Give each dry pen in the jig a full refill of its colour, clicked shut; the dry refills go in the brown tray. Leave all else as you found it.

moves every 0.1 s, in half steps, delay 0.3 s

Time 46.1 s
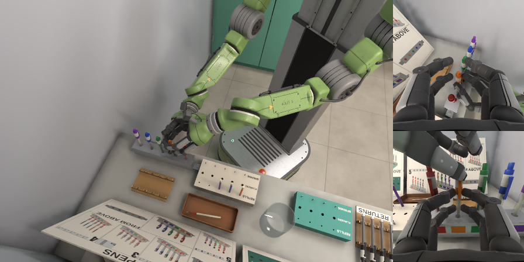C560 R475689343468501405405500532007t518489646i518512646m482510646r482488646e541647449 L474672341416553498498500600020t518518646i518482646m482482646r482518647e598643373

hold
Lm500510500r500490500
hold
Lr500489499
Lm500507499r500487498
Lm500512497r500486497
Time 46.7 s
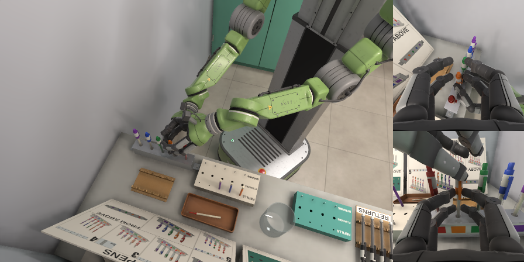C560 R475689343468501405405500532007t518489646i518512646m482510646r482488646e541647449 L473672341416553498498500600020t518518646i518482646m482482646r482518647e597643373

Lm500514496
Lm500516495
Lm500518493
Lm500518492
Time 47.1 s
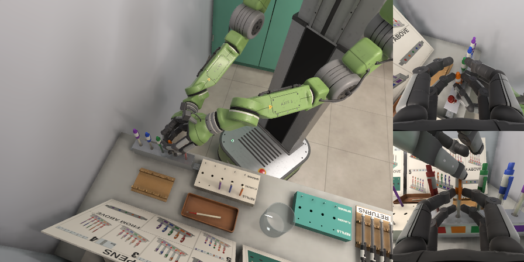C560 R475689343468501405405500532007t518489646i518513646m482510646r482488646e541647448 L473671342415553498498500600020t518518646i518482646m482488648r482512649e597643373

Lr500488496
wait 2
L500502503
L500498503m500517492
L499494502
L499488502
L499476502
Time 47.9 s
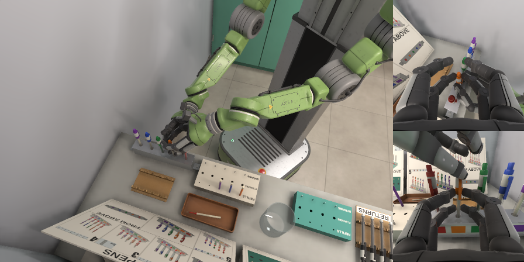C560 R475689343468501405405500532007t518490646i518513646m482510646r482488646e541647448 L473671341415553498498500600020t518518646i518482646m482490648r482513650e597643373

L499468502m500517492
L502470501
L502476501m500516492
L502484501m500515492
